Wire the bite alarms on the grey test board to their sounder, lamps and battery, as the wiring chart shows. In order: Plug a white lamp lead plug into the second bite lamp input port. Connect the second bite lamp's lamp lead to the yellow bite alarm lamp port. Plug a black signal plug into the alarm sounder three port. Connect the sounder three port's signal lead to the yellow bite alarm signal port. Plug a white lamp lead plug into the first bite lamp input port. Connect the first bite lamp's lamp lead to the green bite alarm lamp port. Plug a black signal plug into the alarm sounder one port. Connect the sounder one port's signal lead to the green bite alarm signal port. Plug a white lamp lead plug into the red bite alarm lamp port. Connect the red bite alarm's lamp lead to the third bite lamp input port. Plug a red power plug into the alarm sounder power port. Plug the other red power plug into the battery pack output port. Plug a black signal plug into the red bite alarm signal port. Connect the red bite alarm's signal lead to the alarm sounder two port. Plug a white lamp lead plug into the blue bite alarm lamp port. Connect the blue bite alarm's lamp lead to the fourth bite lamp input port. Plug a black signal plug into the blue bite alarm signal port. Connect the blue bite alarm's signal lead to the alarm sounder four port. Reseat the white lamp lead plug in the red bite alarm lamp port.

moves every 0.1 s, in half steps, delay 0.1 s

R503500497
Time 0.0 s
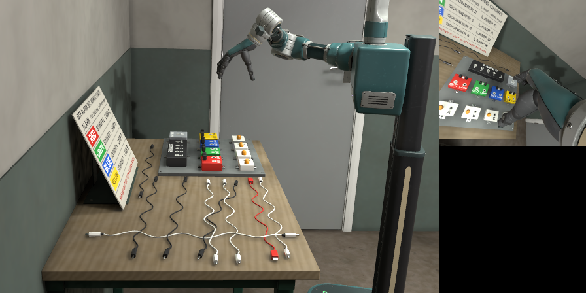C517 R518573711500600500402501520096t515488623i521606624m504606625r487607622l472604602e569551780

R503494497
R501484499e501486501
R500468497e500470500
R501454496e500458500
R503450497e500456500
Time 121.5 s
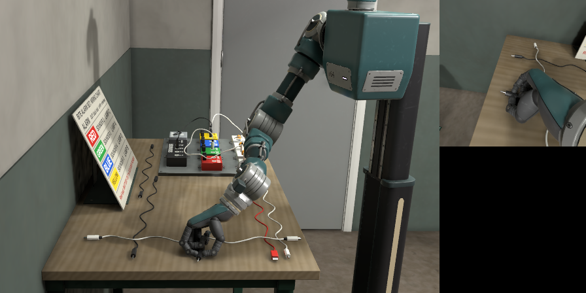C517 R493651523492588454401500517000t518535605i519557607m506543569r490540561l479539555e536597622

hold
R504502499m500500497r500501497l500501498
R504488499503500500500
R504472499
R501454499503500500500t501505498i500495498m500501498r499501499l500501499
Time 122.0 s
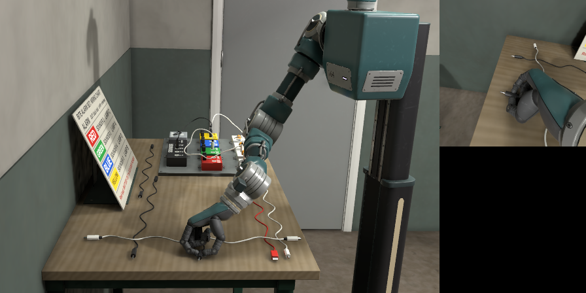C517 R493650523492589455401500517000t517535606i519556608m506543565r490541558l479540552e536597622

R501440501506502500500t501503499i500497499e482486499
R501424504507502499500t501502499i500498499m500501500l500501500e475482494
R501416507510502499500t501503499m500500502r500500501l500500501e475480491
R500412514513504499500i501497498e473478490
R500410520514504497500t500504498i501496497m500500501r500501500e472476489
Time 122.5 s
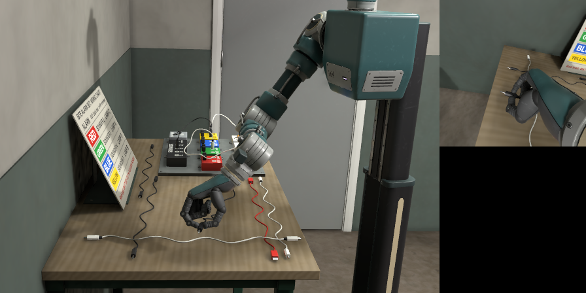C517 R493628525492592462402500519001t518534606i519557608m506544565r490542558l478541552e530593621

R497408525516504496500t500505497i501495497m500501499l500500499e470472487
R497408528517504497500r500501499e470468484
R497408531518504496500t501506497i501494497m500500498r500501499e470464482
R498410533518506496500m500500499e469464480
R500430525514504497500r500500499l501501499
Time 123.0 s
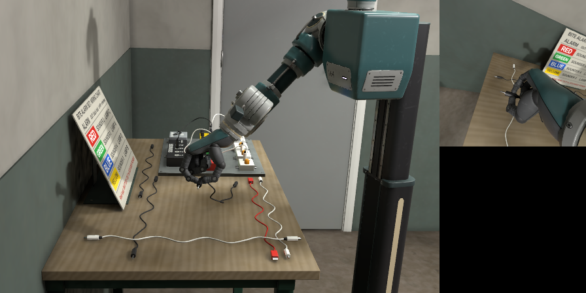C517 R492606533494597475403500523001t518535606i519556608m506545563r490543557l478541551e524586618

R500454517510502499500
R500464514508502497500t501505498i501495498r500500499
R499466513507502499500t500503499i500497499
R503464506506500500500m500500501r500500501l500499502e448434504
R503460511508502497500m500499502r500499502e408374521
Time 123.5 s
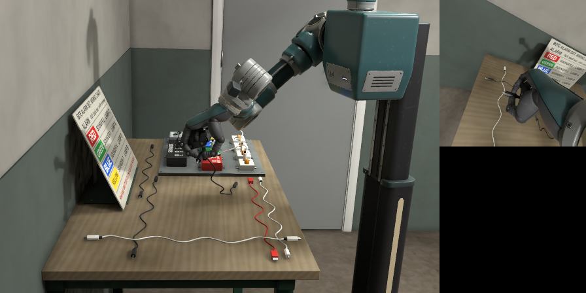C517 R492594537496598483403500524001t518535606i519556608m506545563r490543556l478542551e519581615

R496440530514504497500m500499503r500499502e407340522
R494420537517506494500t501504498i501496498m500500501e428330515
R497406537518506493500t501505498i501495497e450326510
R498400535520506494500t501506498m500501498r500501499l500500499e472336511
R497396534520506494500t501506497i501494497r500501498l500501499
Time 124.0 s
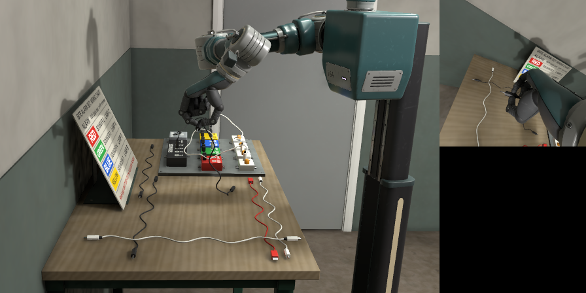C517 R491574546498600496404499528001t518535606i519556608m506544565r490542558l478541552e499540620

R497396531520506492500t501506497e506360503
R497396531520506492500i501495497m500500499e516362510
R497394534518506493500i501494497e527370510
R496400538520506494500t500505498i501495497l501500499e534382514
R496408547521506493500e540392517
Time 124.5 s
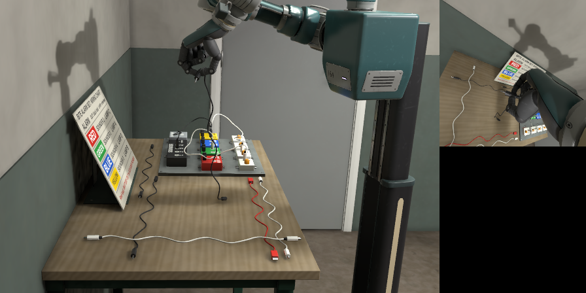C517 R489546556505599513406500534000t518535606i519556608m506545563r490543556l478542551e501503622

R494436565524508490500t500503499i501497499l501500500e537412528
R491466585527508490500m500500502r500499501l500499502e530434538
R488498596524506490500m500499503r500499502e525448551
R487520600518506493500i500496497e525454557
R490532600514506494500t500505498m500500501e528456554
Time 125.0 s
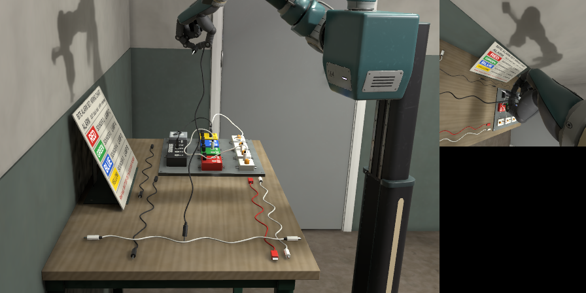C517 R487535578515593533408500539001t518535606i519556608m506544565r490542558l478541552e510480632

R493538598514504494500i501495497m500501498r499501499l501501499e530462550
R491540596513504496500t501506497i501494497e517482551
R491542593513504496500r500501498l500501499e500506557
R491546593510502496500m500500499l500500499e493518561
R491548593510502496500i501495497
